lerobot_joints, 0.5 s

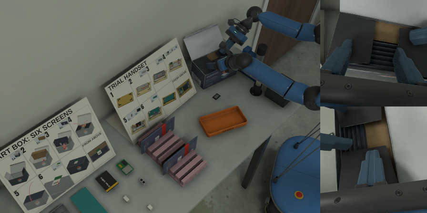R joints 2 25 72 37 -72 121, 682 -113 123, 43 56 -71, 79 -61 0, 0. L joints -16 24 74 20 -53 153, 692 -20 126, 59 -45 -67, -61 -80 0, 74. Torso joints 725. Base. Camera 483 1234 1390, 22 -57 -79, -93 -37 0
{"right_j1.pos": 2.5, "right_j2.pos": 25.2, "right_j3.pos": 72.5, "right_j4.pos": 37.2, "right_j5.pos": -72.4, "right_j6.pos": 121.5, "right_grip.pos": 0, "left_j1.pos": -15.8, "left_j2.pos": 23.6, "left_j3.pos": 73.8, "left_j4.pos": 19.7, "left_j5.pos": -53.2, "left_j6.pos": 153.1, "left_grip.pos": 79, "t1.pos": 725.0, "forward.pos": 0.0, "left.pos": 0.0, "turn_left.pos": 0.0}

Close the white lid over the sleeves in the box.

{"right_j1.pos": 2.4, "right_j2.pos": 25.2, "right_j3.pos": 72.4, "right_j4.pos": 37.2, "right_j5.pos": -72.3, "right_j6.pos": 121.5, "right_grip.pos": 2, "left_j1.pos": -18.3, "left_j2.pos": 21.8, "left_j3.pos": 76.2, "left_j4.pos": 17.6, "left_j5.pos": -53.1, "left_j6.pos": 156.2, "left_grip.pos": 85, "t1.pos": 725.0, "forward.pos": 0.0, "left.pos": -0.1, "turn_left.pos": 0.0}
